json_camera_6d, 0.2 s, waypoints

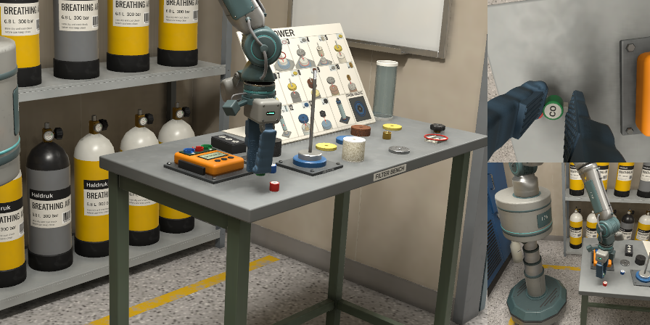R 24 8 1668, -4 96 28, -38 -27 88, 23. Base. Camera 511, 4 -96 -28
{"arm": {"position": [0.024, 0.008, 1.668], "rotation": [-0.922, 0.069, -0.380, -0.384, -0.272, 0.882], "gripper": 0.023}, "base": [0.000, 0.000, 0.000]}

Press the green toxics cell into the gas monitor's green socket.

{"arm": {"position": [0.024, 0.001, 1.667], "rotation": [-0.934, 0.058, -0.354, -0.356, -0.275, 0.893], "gripper": 0.014}, "base": [0.000, 0.001, 0.000]}
